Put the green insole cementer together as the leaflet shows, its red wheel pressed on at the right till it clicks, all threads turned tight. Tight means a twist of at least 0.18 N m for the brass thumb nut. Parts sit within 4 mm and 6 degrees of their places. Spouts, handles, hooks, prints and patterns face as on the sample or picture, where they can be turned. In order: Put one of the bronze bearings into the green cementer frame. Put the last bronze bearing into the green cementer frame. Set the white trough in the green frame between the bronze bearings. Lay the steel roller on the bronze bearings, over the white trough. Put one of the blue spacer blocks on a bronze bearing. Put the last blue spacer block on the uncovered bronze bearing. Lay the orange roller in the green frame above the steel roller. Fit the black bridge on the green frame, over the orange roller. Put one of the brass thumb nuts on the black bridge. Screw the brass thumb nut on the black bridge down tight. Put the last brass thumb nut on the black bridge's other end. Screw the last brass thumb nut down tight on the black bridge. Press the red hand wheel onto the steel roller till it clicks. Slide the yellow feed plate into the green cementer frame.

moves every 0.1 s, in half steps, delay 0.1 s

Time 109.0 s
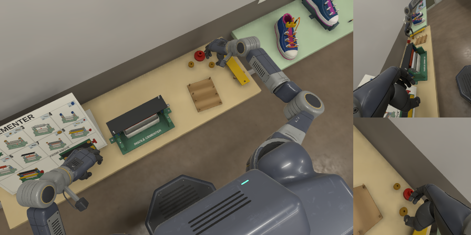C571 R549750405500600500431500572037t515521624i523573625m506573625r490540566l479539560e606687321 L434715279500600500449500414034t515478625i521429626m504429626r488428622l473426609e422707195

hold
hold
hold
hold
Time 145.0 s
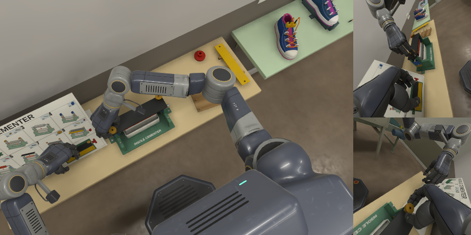C571 R446719313500600500434500425021t515527624i523563626m506562625r490542558l478541553e537675337 L413719284500600500449500414034t515478625i521429626m504429626r488428622l473426609e416703198

R500504500497500496500
R500506500497500496500e492494498
R503508499
R503508499
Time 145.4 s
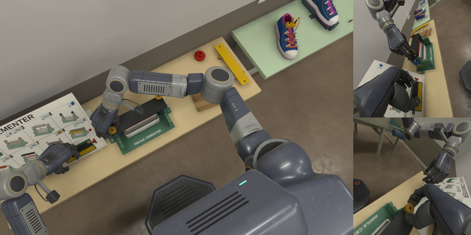C571 R445721314503600499434501425021t515527624i523563626m506562625r490542558l478541553e536675337 L413719284500600500449500414034t515478625i521429626m504429626r488428622l473426609e416703198

R503510499
R504510500
R504508500
R503506499
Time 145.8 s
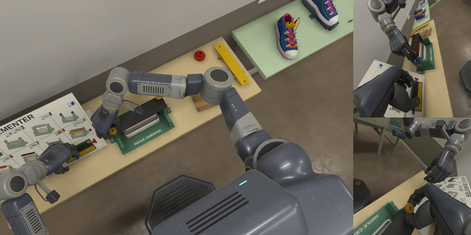C571 R445723313503600499434501425021t515527624i524564626m506562625r490542558l478541553e536676336 L413719284500600500449500414034t515478625i521429626m504429626r488428622l473426609e416703198

Rt501505499m500498499
Rt501502500i500498500m500499500
Rt500499500i500501500m500501500
Rt500498500i500502500m500502500
Rt500497500i500503500m500503500
Rt500496500i500504500m500504500
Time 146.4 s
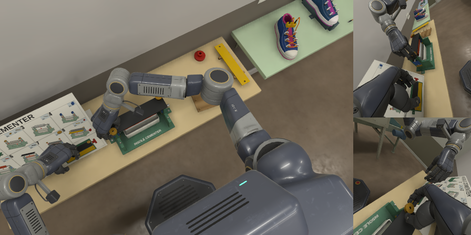C571 R445724313503600499434501425024t515525624i524565626m506564625r490542558l478541553e536676336 L413719284500600500449500414034t515478625i521429626m504429626r488428622l473426609e416703198

Rt500495500i500507500m500509500r500500502l500500502
Rt500497500m500507500r500498503l501499504
Rr500498504l500500503
Rr500500502l500500503
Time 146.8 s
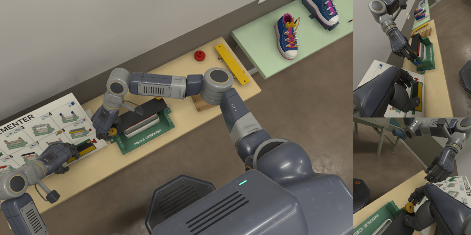C571 R445724314503600499434501425036t515521624i524572626m506572625r490541561l478540555e536676336 L413719284500600500449500414034t515478625i521429626m504429626r488428622l473426609e416703198

Rr500500502l500500502 L503498499
Rr500500502
Rl500500501
Rr500500502
Rr500500502l501500501
Rl501499502
R503500495501500503500l501499501
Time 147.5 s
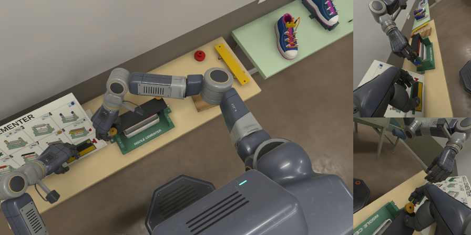C571 R445724313503600499434501425037t515521624i524573626m506572625r490541565l478540559e536676336 L413718284500600500449500414034t515478625i521429626m504429626r488428622l473426609e416703198

R501500489502500505500
R504500477
R511500460
R499500456
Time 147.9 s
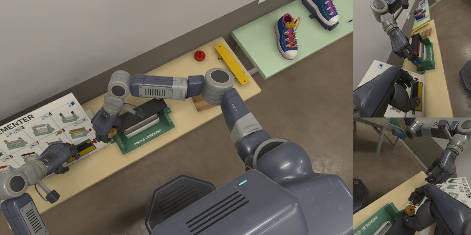C571 R446724310500600500434500425040t514518624i524573626m506572625r490541566l479539559e537678336 L413718284500600500449500414034t515478625i521429626m504429626r488428622l473426609e416703198

R476500461t501504500
R460500482t500506500e459488487
R456498514t497507500
R473498540t493504500
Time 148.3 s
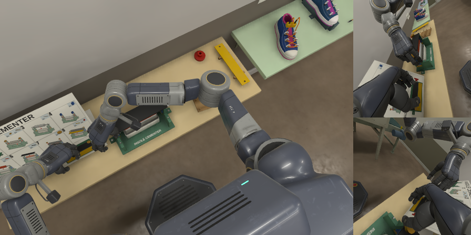C571 R440724304501600499434500425035t521522624i524573626m506573625r490541566l479539559e530676334 L413718283500600500449500414034t515478625i521429626m504429626r488428622l473426609e416703198

R502502554t492499500
R531502543t494494501
R552500517t497491501
R549498486t500491501
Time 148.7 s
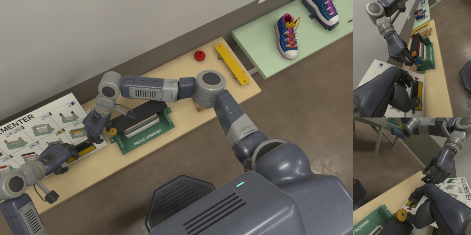C571 R440724312500600500434500425030t512528624i524573626m506573625r490541566l479539559e532676334 L412719284500600500449500414034t515478625i521429626m504429626r488428622l473426609e416703198

R532500458t505494501e521504507
R501500453t506497500
R471498461t506501500
R458498486t504504500
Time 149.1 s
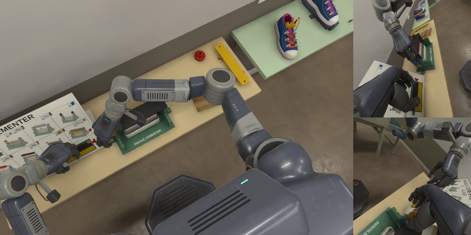C571 R445724305500600500434500425044t514514625i524573626m506573625r490541566l479539559e534677335 L413718284500600500449500414034t515478625i521429626m504429626r488428622l473426609e416703198

R456498517t500507500
R475500541t494506499
R501502556t491501500
R529502546502500501500t491495500e527498513
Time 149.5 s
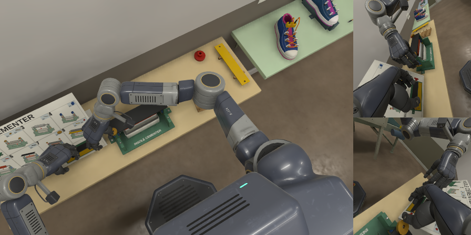C571 R437724307500600499434500425028t520530623i524573626m506573625r490541566l479539559e529677333 L412719283500600500449500414034t515478625i521429626m504429626r488428622l473426609e416703198

R551502524t494488502e542502519
R547502506t499486502
R530500496t506488502
Rt505494501
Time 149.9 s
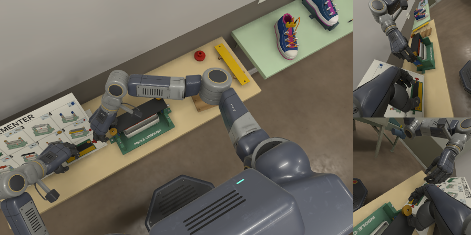C571 R444724312500600500434500425036t509522624i524573626m506573625r490541566l479539559e536677336 L413719284500600500449500414034t515478625i521429626m504429626r488428622l473426609e416703198

Rt503501500
Rt502504500
hold
hold
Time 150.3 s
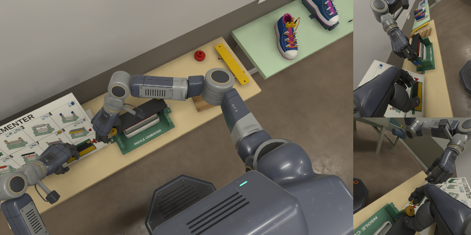C571 R445724312500600500434500425039t514519624i524573626m506573625r490541566l479539559e536677336 L413719283500600500449500414034t515478625i521429626m504429626r488428622l473426609e416703198

R503498502
hold
hold
hold
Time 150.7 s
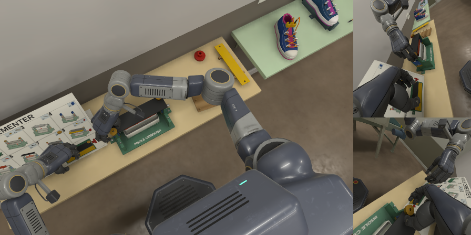C571 R445724312500600500434500425037t515521625i524573626m506573625r490541566l479539559e536677336 L413718284500600500449500414034t515478625i521429626m504429626r488428622l473426609e416703198

hold
R508500482
R510500465
R499498461
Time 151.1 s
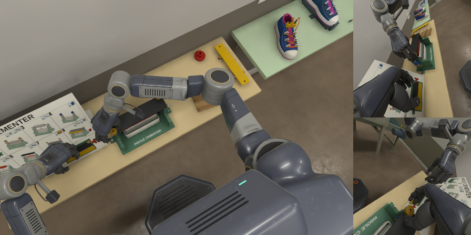C571 R445724310500600500434500425040t513518625i524573626m506573625r490541566l479539559e537678336 L413719284500600500449500414034t515478625i521429626m504429626r488428622l473426609e416703198

R483498465t502505500
R468500480t501507499
R460500498t498509499
R465498522t494507499e469486490
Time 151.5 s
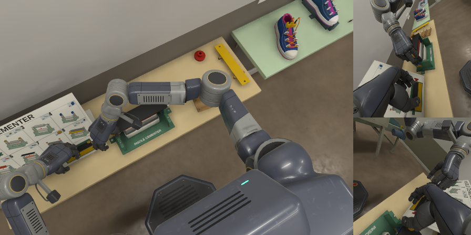C571 R441724304501600500434500425038t522520625i524573626m506573625r490541566l479539559e531677334 L413718283500600500449500414034t515478625i521429626m504429626r488428622l473426609e416703198

R480498539t491503499
R506502542t492498500
R524500539t495495501
R521498528500494500500t499494501
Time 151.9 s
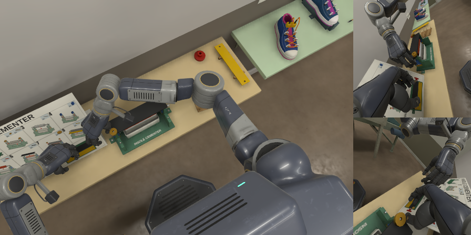C571 R437724310500600500434500425030t513528623i524573626m506573625r490541566l479539559e529676333 L412719284500600500449500414034t515478625i521429626m504429626r488428622l473426609e416703198

R511498517500488500500t501495501
R509498505500478500500t503497500
R514498499502470501500
R520500497500468500500
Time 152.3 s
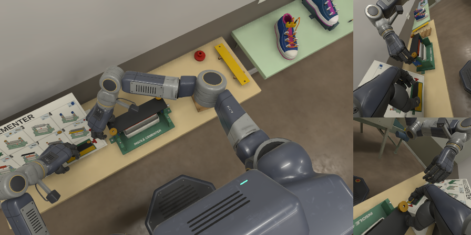C571 R441724315500600500444500417037t514521624i524573626m506573625r490541566l479539559e529676333 L413718284500600500449500414034t515478625i521429626m504429626r488428622l473426609e416703198

R523500496500466500500
R523500495500466500500e483492493
R520500493500470500500e485490494
R512500495500482500500e490496494
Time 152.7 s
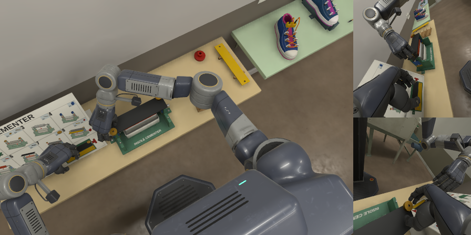C571 R445724314500600500467500406037t515521624i524573626m506573625r490541566l479539559e526675332 L413718284500600500449500414034t515478625i521429626m504429626r488428622l473426609e416703198

Re493498496
hold
R503500499500500500500
Rt500504500i500494500m500496500
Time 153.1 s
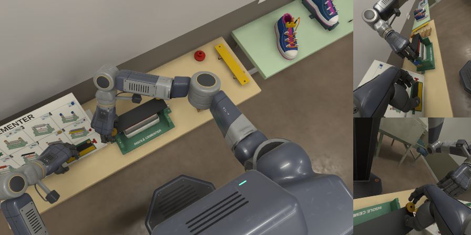C571 R446725314500600500472500404037t515521624i524573626m506573625r490541566l479539559e525674332 L413718284500600500449500414034t515478625i521429626m504429626r488428622l473426609e416703198

Rm500495500
Rt500504500i500493499m500495500
Rt500503500i500493499m500495500
Rt500503500i500499500m500495500
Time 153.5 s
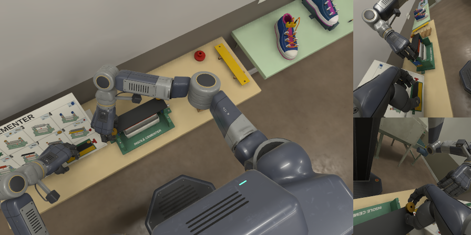C571 R446725314500600500472500404026t515525624i524566625m506567625r490541566l479539559e525674332 L413718284500600500449500414034t515478625i521429626m504429626r488428622l473426609e416703198

R504498500t500503500m500495500
Rt500504500m500500499
Rt500504500m500500499
Rt500504500
Rt501509498i499493498m500493498r500500499l500500499
Rt502519493i498487496m499487495r500500497l500500497
